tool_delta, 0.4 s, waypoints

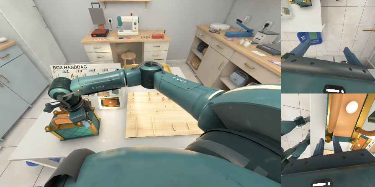R -251 433 237, 0 100 0, -46 0 89, 27. L -606 158 41, 0 100 1, -17 1 -98, 110. Base. Head -29 46. Camera 583, 0 72 70, 100 0 0

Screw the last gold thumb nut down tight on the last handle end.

R500500499500500389500 L500500500 E501500
